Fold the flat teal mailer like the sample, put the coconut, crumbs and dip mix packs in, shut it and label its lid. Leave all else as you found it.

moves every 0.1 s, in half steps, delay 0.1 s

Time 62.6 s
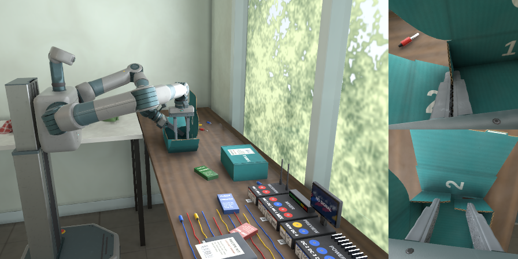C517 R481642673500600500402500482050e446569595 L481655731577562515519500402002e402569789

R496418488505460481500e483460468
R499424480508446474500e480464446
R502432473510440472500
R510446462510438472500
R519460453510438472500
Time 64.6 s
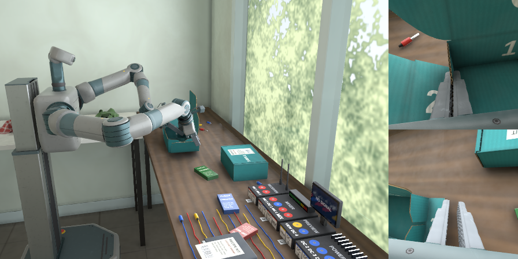C517 R502638643528580553515551415016e427590543 L481655731577562515519500402002e402569789

R466476578538500508516e500526498
R465492576531500507500e507530507
R470512580523500505526e518524524
R486524591512502500500e530518540 L498498502500498500500
R499528599505506495518e541508558 L498500502
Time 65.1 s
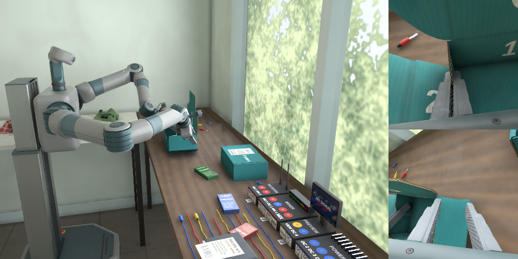C517 R497636658525567570513569429057e428595544 L481655731577562514518500402003e402568789

R500520605500508490500
R491514601498512486500
R485510575487514480500
R487508547476514475496
R492508524465514473500
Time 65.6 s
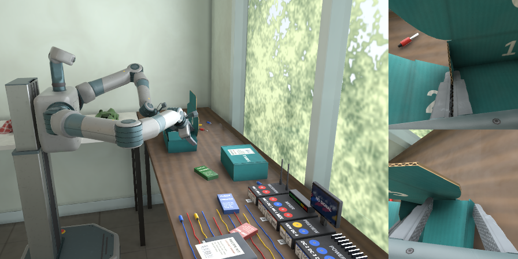C517 R496641677534565568513568428075e436595555 L481655731577562515519500402002e402569789

R494508515463516471497
R495512509461514470500
R497516505461512468500
R498518502460512466500
R496518503460510466495
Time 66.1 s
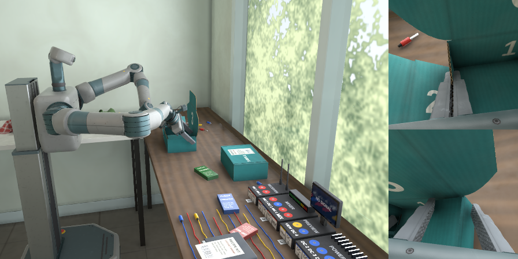C517 R495644681553571547517545412068e442589567 L481655731577562515519500402002e402569789

R496518503461508468500
R496518503461506468500
R496520501459504470500
R496522501461504472495e519490586
R499528494471504480500
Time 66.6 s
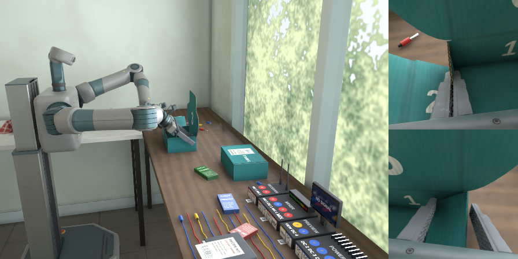C517 R495648682571566524519515403063e447587582 L481655731577562515519500402002e402569789

R500530488484502488488
R501530480
R501528480498500498484
R502516475500500500500
R503508477500500502490
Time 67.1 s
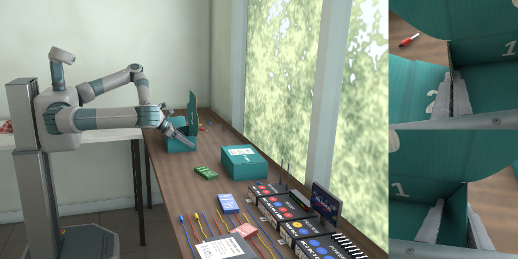C517 R495653679578561515518500402032e448588588 L481655732577562515519500402003e401569789

R503502479500500502478
hold
hold
hold
hold
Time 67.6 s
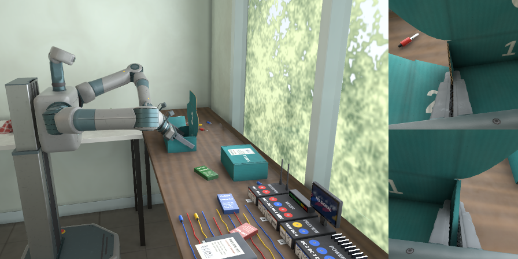C517 R496654676577561515519501402011e448588585 L481655731577562515519500402002e402569789

hold
hold
R500498498
hold
hold
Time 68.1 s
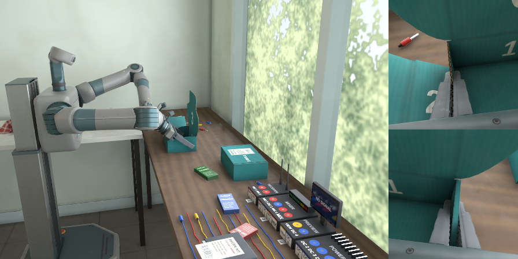C517 R496654676577562515519501402010e448588585 L481655731577562515519500402002e402569789

hold
hold
R506500499502500484500
R512502500506500471500
R512504500507502467500
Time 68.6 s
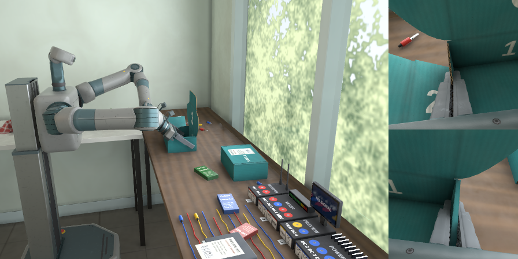C517 R496654676578560515519500402010e448589585 L481655731577562515519500402002e402569789

R512508502507500469500
R505518509506500471500e508508539
R502526514506498471500e509440582
R509524503505500469500e503396613
R510524498e501422599
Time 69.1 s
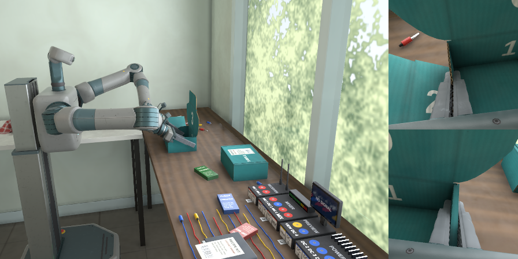C517 R498652677585549517519501402010e448586588 L480655731577562515520500402002e402569789

R510526496502502471500e505478572
Re511526545
hold
R507530495
L504498497500504500514
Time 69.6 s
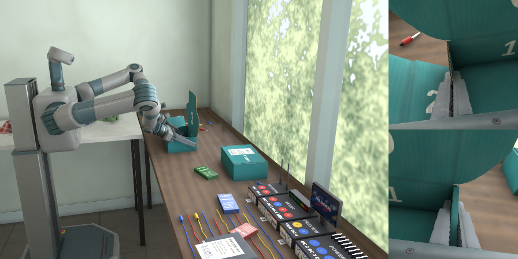C517 R498652677586547518520501402010e446569598 L480655732577562516520500402002e402569788

R505526495503502479500 L504494497
R503518495502502486500 L502486500
R501510496501502492500 L498466500
R500502498501502496500e506518497 L493440497e480454501
R500496500501500496500e505518493 L491418495e474438500
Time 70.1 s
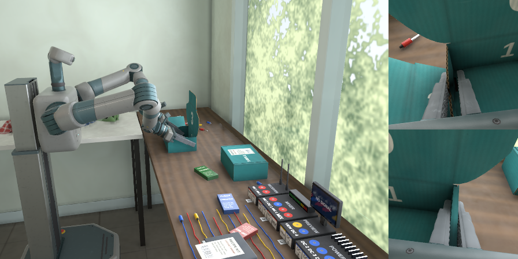C517 R498652677586548518520501402010e446568597 L480653732577562515519500402016e401568789

L487406496e468430501
L486398516495500505500e446430520
L487394545488500514500e420428545
L494408580480502525500
L504434603471504537500e399476580
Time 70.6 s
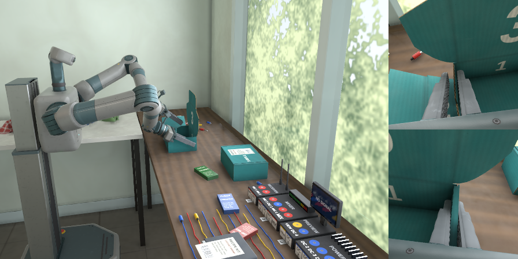C517 R498651677586549518520501402010e446569596 L479635734576564513518498402016e392554792

L508460618464506544500e411524589
L510478628454508546500e430574594
L502502627448510542500e441606592
L490538617444510533500
L482570590449510522500
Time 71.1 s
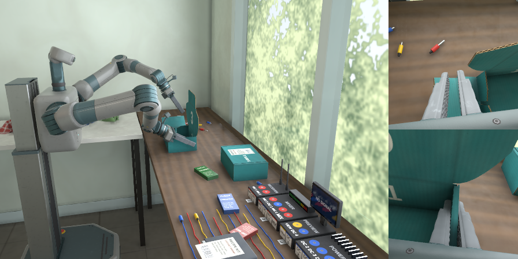C517 R498651677586548518520501402009e446569596 L480627757554584492518479404016e374559810

L487592545465506511500
L496582499474504504500
L505536453471502498500
L506494420461502494500e505536505
L504464406452502491500
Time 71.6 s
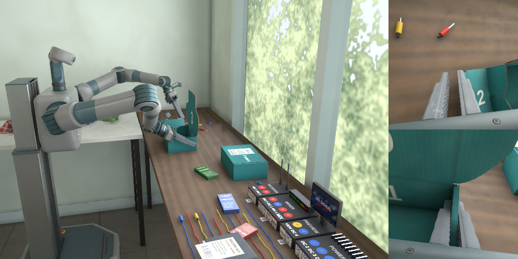C517 R498651677586549518520501402010e446569596 L479641767545583466517455412016e369577820

L501466401452500491510
L500488399462500492500
L508512398475500494535
L525526397487498494500e551514474
L537528397497496492519e563492462
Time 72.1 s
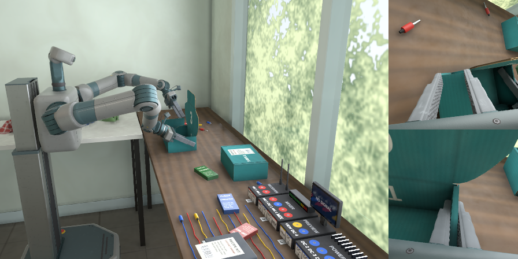C517 R497651677585548520522501402010e446569595 L481637749550567445515431429056e369584821

L536520395502492490500e569466451
L526522397510490488500
L514534409521490489500
L507552428529490491500
L502560447534490495500
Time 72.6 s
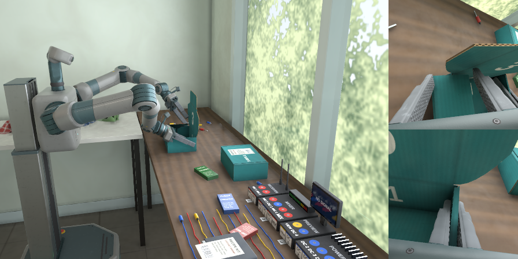C517 R498651675586548516518500402010e446569595 L486635735560565454514434426073e379572812

L500560460536490494494
L498564464535490493500
L499566466535492491497
L499568468533494491500
L499570468531496491497
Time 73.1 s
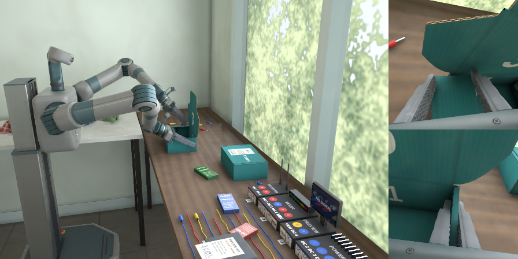C517 R498651675586548516518500402010e446570595 L487638731570570484517462409066e388561801

L497572470531498493500e564526444
L498576474532498495500e565524437
L496586484534498499500e566524431
L490594489531500503494e561534436
L490606498518502509500e543560475
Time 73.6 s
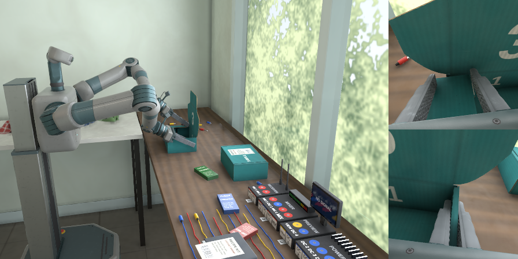C517 R498651675586548516518500402010e446570596 L488639728580560510519491402064e399560788

R505504503500500500500 L505504505496500503500e495500507
Le483494521
L505502505483502509500
L501504504
R498502502
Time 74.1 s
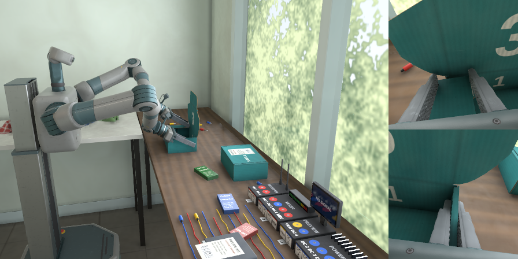C517 R498651675586549516519500402010e446569595 L489639728582556515520497402058e401560784

hold
hold
hold
L492496499475502498500
L488490504455502497500e455536576
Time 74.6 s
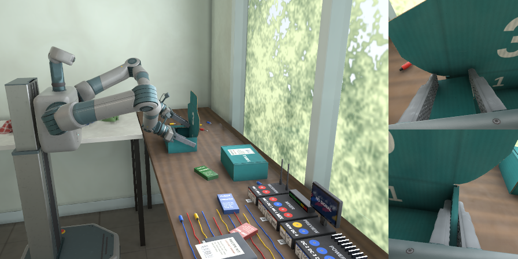C517 R498651675586549516519500402010e446569595 L489639728581557513519495402058e400560786

L486490514449502498500e445542587
L487496522462502500480e450532570
L489500522486502502500e473512535
L491506518511502506484e496486499
L493508509541502514500e530448443
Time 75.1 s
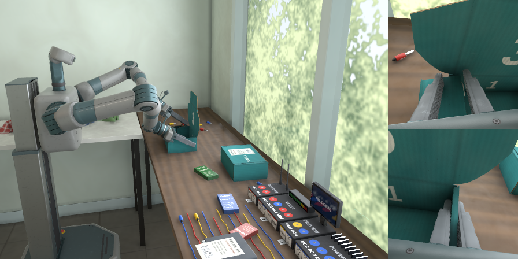C517 R498651675586549516519500402010e446569595 L487638731581558498519471406038e392565799

L493508505560502519500e549442411
L490506514551500516500e537468440
L487508530524500508534
L483520545478500503500
L485524545441502497540
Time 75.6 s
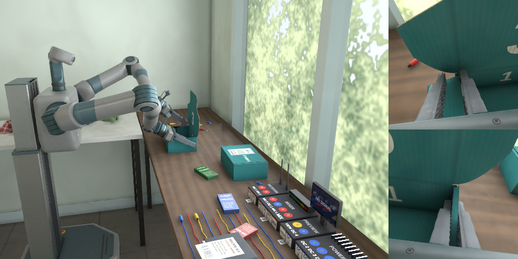C517 R498651675586549517519501402010e446569596 L486639733576563514519500402043e396558790

L491526522414502495530e407608632
L497522496406504494487e412612613
L503512467421506498500
L506502450443506501478
L507496442468506503500
